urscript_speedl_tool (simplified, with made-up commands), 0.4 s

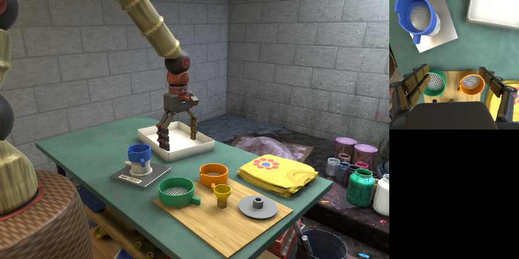R -58 393 952, -1 100 0, 74 1 68, 118. Camera 539, 0 34 94, 100 1 0

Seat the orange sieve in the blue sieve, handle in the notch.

speedl(in_tool([-0.186, 0.121, 0.073, 0.00, 0.01, 0.03]), a=5)
rq_move(28)
